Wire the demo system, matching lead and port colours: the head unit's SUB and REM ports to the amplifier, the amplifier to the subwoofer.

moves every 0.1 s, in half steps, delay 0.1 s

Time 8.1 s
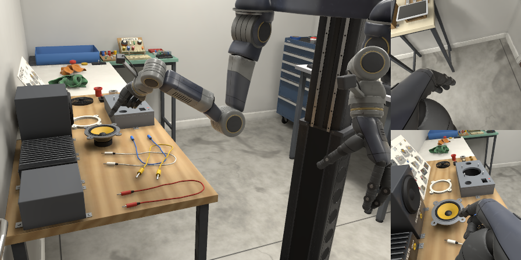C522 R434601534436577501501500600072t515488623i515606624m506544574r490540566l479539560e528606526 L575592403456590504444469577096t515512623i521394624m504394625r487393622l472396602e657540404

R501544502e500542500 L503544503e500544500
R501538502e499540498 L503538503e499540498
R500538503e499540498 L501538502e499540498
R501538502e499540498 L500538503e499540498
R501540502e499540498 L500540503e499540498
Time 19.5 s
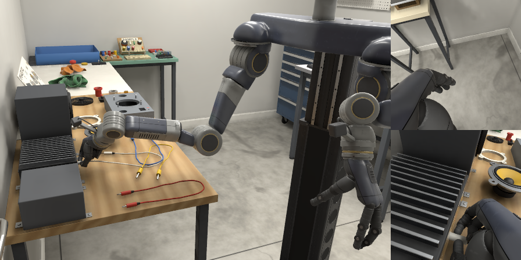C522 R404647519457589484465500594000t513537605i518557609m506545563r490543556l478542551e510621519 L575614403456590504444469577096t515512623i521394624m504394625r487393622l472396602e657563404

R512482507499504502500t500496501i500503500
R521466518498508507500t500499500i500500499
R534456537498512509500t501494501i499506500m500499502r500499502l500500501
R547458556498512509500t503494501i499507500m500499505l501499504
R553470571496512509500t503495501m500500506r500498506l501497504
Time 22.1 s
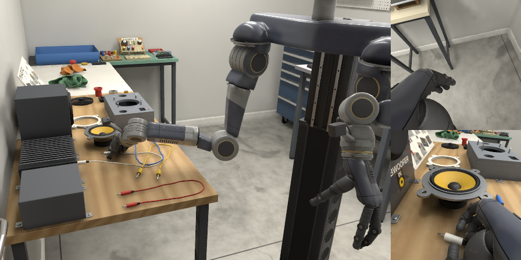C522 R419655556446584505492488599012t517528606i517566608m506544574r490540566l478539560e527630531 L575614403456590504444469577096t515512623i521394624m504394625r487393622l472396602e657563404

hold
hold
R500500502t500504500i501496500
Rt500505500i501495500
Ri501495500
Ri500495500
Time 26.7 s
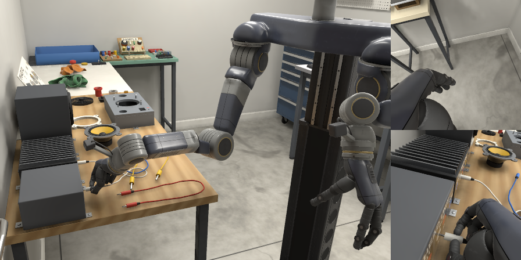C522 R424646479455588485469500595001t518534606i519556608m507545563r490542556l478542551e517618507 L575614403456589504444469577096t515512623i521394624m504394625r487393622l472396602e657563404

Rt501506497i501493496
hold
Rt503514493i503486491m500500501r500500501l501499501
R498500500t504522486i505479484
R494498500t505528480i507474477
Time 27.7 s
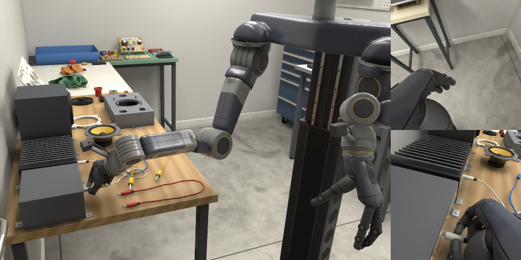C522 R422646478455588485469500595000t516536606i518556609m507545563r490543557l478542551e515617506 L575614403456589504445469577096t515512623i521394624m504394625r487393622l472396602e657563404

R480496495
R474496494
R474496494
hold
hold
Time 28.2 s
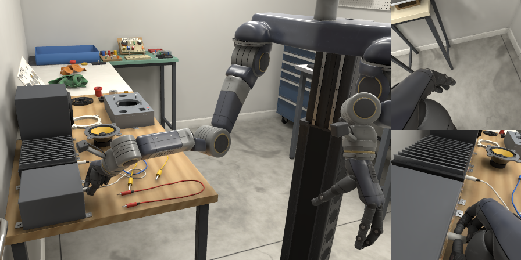C522 R421647477455588486469500595000t513537605i518557609m507545563r490543556l478542551e513615505 L576614403455589504445469577096t515512623i521394624m504394625r487393622l472396602e657563404

hold
R492498500t506520487i505478484
R501498504t502506497i502493497
R503500503t500499500i500501500
R503498503t499498500i499502500
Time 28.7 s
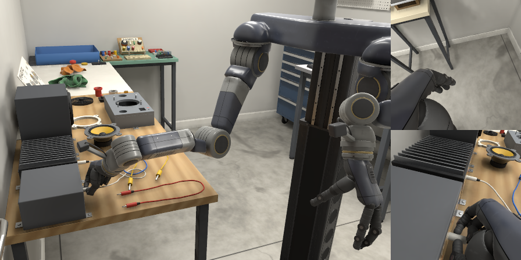C522 R421646477454588485469500595000t514537605i519557609m507545563r490543556l478542551e514616505 L575614403456590504444469577096t515512623i521394624m504394625r487393622l472396602e656563403

R505492503t500497500i499504500
R507486504500498500500t500499500i500501500
R511478510500492500500t501495500i500506499m500500502r500499501l500499501
R514474515499482502500t502494501i499507499m500499505r500500503l500500503
R518476522499474502500t503494501i499505499m500500506r500498506l500498505
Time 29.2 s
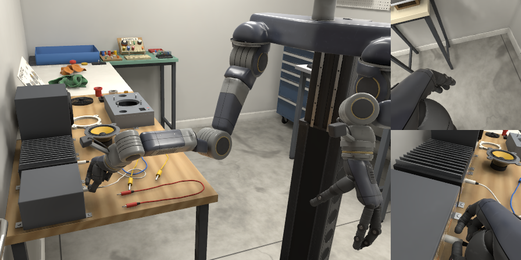C522 R422643478455588483465500594006t513532605i518563609m507545564r490542557l478541552e516617506 L575614403456590504444469577096t515512623i521394624m504394625r487393622l472396602e657563404

R521476528499468502500t503497501m500500506r500499503l500499503
R523478534497464505500m500500506r500500502l501498504
R524482537497464505500r500500502
R525486541497464505500l501499503
R525488543497464503500m500500501r500500502
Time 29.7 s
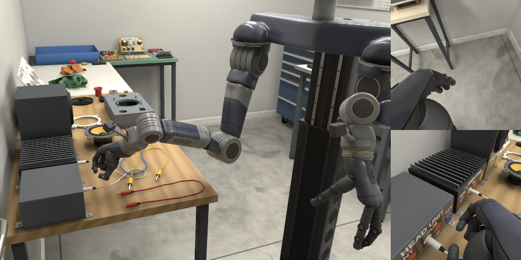C522 R429637485459585468437500578012t517528606i517566608m507544573r490541563l479539558e525627519 L575614403456590504444469577096t515512623i521394624m504394625r487393622l472396602e657563404

R525492543495466503500r500500502l500500502
R523496542495466503500
R523500542497464503500r500499501
R523502544497464503500r500499501
R523504544495464503500
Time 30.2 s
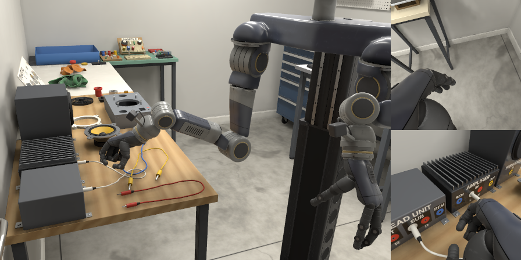C522 R436636496471583453415500553012t517528606i517566608m507544574r490541565l479539560e536632533 L575614403456590504444469577096t515512623i521394624m504394625r487393622l472396602e657563404

R525506541495464503500
R525508541496464501500
R522510540496464501500
R521514536494464501500
R521518534494464501500
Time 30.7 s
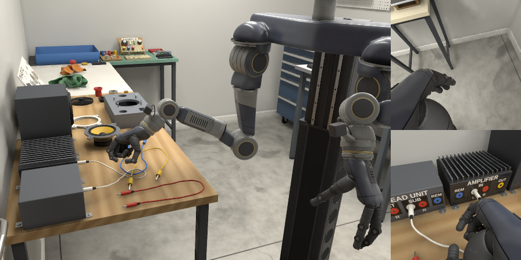C522 R442638506487580442402500522012t517528606i517566608m507544574r490540566l479539560e544633540 L575614403456590504444469577096t515512623i521394624m504394625r487393622l472396602e657563404

R517520529494464500500
R514520521494464500500
R507520513496464501500
R503518505496466501500
R500510502496478501500
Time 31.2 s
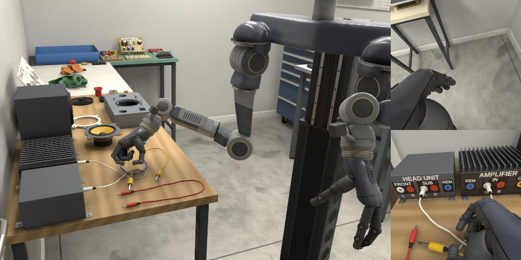C522 R447643512507577437401500489012t517528606i517566608m507544574r490540566l479539560e541633539 L575614403456590504444469577096t515512623i521394624m504394625r487393622l472396602e657563404

hold
hold
hold
R507508486504504499500
R511518468508506500500
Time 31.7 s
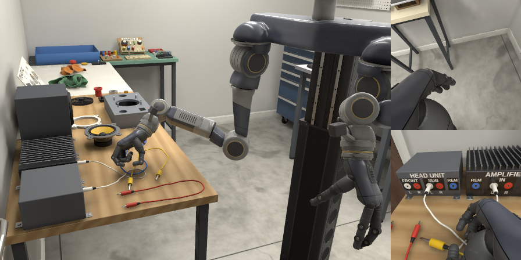C522 R447644511511577437401499483012t517528606i517566608m507544574r490540566l479539560e538632538 L575614403456590504444469577096t515512623i521394624m504394625r487393622l472396602e657563404

R513528462509506502500
R512534466509508502500
R507532478509508502500
R504526491509506502500
R501516498506504500500
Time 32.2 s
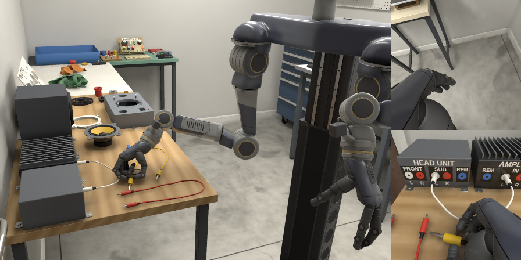C522 R449652503506582443401500489012t517528606i517566608m507544574r490540566l479539560e546633541 L575614403456590504444469577096t515512623i521394624m504394625r487393622l472396602e657563404

R502508501
Rr500500501
hold
Rt501504500i501496500
R500504502t501505500i501495500
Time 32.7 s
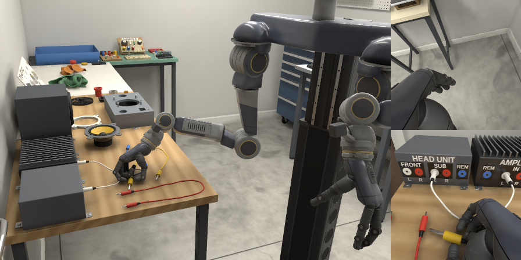C522 R449654503505583445400499490012t517528606i517566608m507544574r490540566l479539560e547633542 L575614403456590504444469577096t515512623i521394624m504394625r487393622l472396602e657563404

Ri501495500
Ri500495500
Rt500501500i500495500
Rt500502500i501495500
Rt500503500i500499500
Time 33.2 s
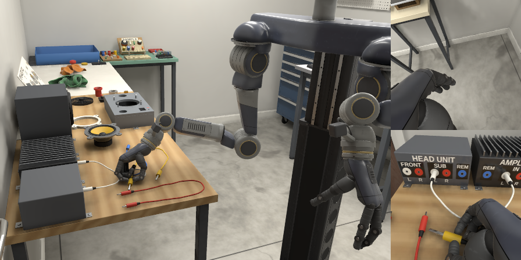C522 R449654503505583445400499490003t518533607i518558608m507544574r490540566l479539560e547633542 L575614403456589504444469577096t515512623i521394624m504394625r487393622l472396602e657563404

Rt500503498i501496498r500500499l500500499
Rt500507496i501492495m500500497r500500497l500500497
Rt501509495i502489494l501500497
R502500501t501510495m500500497r500500497
R503490503498504499500m500500497r500500497l501501497
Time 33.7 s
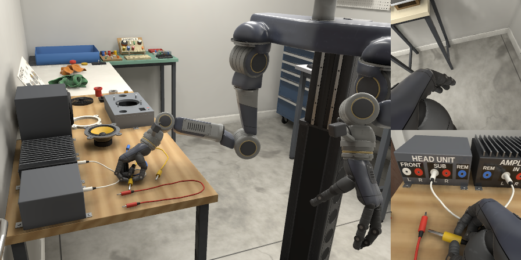C522 R449654503505583445400499490003t517533607i518558608m507544571r490540564l479539557e547633542 L575614403456590504444469577096t515512623i521394624m504394625r487393622l472396602e657563404

R500476508498510499500i502489494m500500497
R492460518500520500500t501509495i502490495m500500497r500500497l500500498
R483452531500532500500t501506497i501493497m500500497r500500497l500500498
R474456544500538500500t501505497i501494497m500500497l500500498
R466464554502540500500m500500497r500501498l500501498
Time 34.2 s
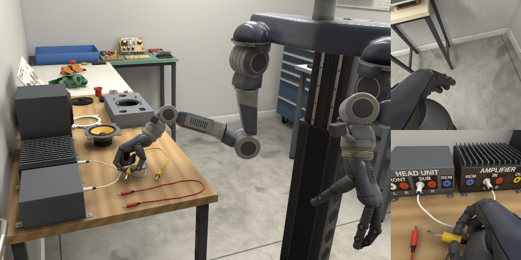C522 R446645508495583445400500509003t518533607i519557609m507544566r490540559l479540554e547633542 L575614403456590504444469577096t515512623i521394624m504394625r487393622l472396602e657563404

R461474559502540500500
R458480562502538500500m500501498r499501499l500501499
R458488562502538500500
R455492561500538500500r500501499l500501499
R455496559500538500500
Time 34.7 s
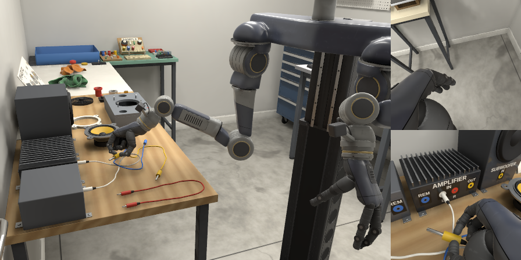C522 R434640524476584451410500544003t518533607i519558609m507545563r490541558l478541552e541633539 L575614403456590504444469577096t515512623i521394624m504394625r487393622l472396602e657563404

R454500557502540500500
R452504557502540500500
R449506554502538500500t500505497r499501499
R447510550502538500500
R445514545501540498500t500506497i501493496
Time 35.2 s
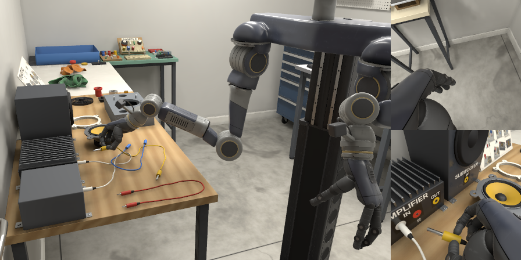C522 R420641539461585464432500573003t518533607i519558609m507545563r490542557l478542551e531631534 L575614403456590504444469577096t515512623i521394624m504394625r487393622l472396602e657563404

R449518533501540498500i501492495
R454520522502538500500t500508496i501491495
R465518509502530500500t500509495i501490494
R478512501500522500500
R489506499t500510495
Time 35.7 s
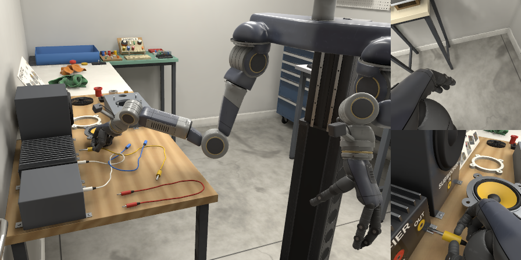C522 R407646546453586479459500591003t518533607i518557609m507545563r490543556l478542551e518627527 L575614403456590504444469577096t515512623i521394624m504394625r487393622l472396602e657563404

Rt500508496i502491495
Rt500505497i502494497m500500499l500500499
Ri501494497
Rm500500501
Rm500500501l501500501
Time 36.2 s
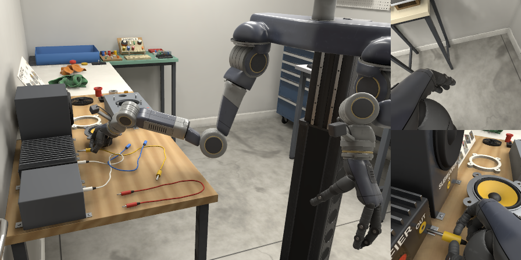C522 R406646545452585480462500592003t518533607i519557609m507545562r490543556l478542551e517626526 L575614403456590504444469577096t515512623i521394624m504394625r487393622l472396602e657563404

R498500500501502498500
R494498500504506493500
R491496498504506491500
R491498498
R491498498
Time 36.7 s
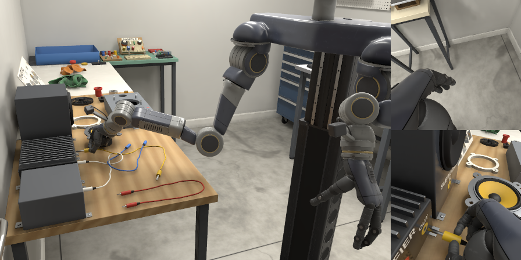C522 R405646545456588483465500594003t518533607i518557609m507545563r489543556l478542551e513624524 L575614403456590504444469577096t515512623i521394624m504394625r487393622l472396602e657563404

R491498498
R491498498498500507500
R489500499494500516500
R491502498491500521500
R491500498489500523500
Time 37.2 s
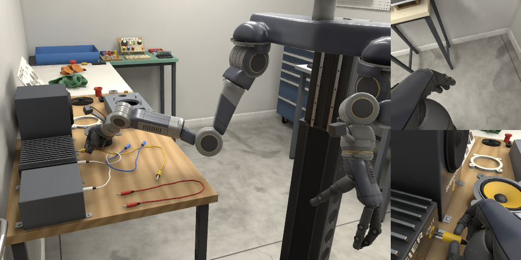C522 R402646544449584481465500594003t517533607i518558609m507545563r489543556l478542551e513624524 L575614403456590504444469577096t515512623i521394624m504394625r487393622l472396602e657563404

R493498498492498518500
hold
Rt500506497i502493496
Rt500507496i502492495
Rt501508496i502491495
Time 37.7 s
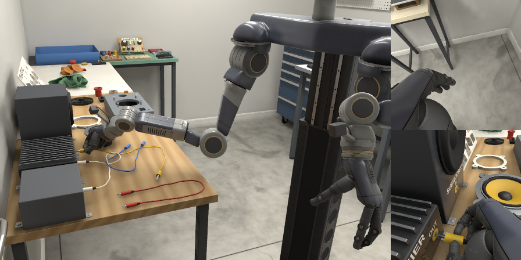C522 R400646543441578477464501593003t517533607i519558609m507545563r489543556l478542551e516626526 L575614403456590504444469577096t515512623i521394624m504394625r487393622l472396602e657563404

Rt502515491i503484489m500500501r500500501
R498500500t504525484i505476482l500499501
R493500498t504529478i506473475
R488498495t505529478i507472475m500500499r500500499l500500499
R486498493t505530478
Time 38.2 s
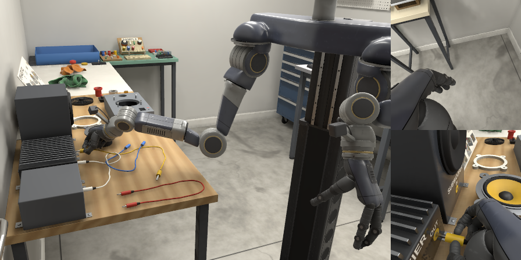C522 R400646543442578477464501593003t516534607i518558609m507545564r490543557l478541552e516625526 L575614403456589504445469577096t515512623i521394624m504394625r487393622l472396602e657563404

R484500494
R484498492500500502500i507471474
R479498489
R476498487
R477498489
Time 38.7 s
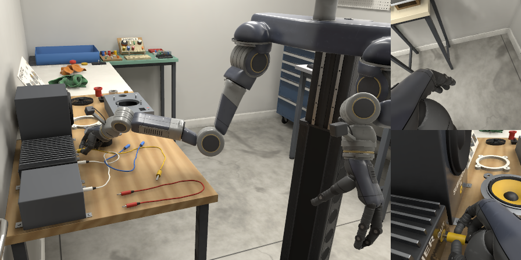C522 R397646541441578477465500594001t515535606i518559609m507545563r490543556l478541551e513624525 L575614403456589504445469577096t515512623i521394624m504394625r487393622l472396602e657563404

R481496490
R483496490
R481496488
hold
R481496490
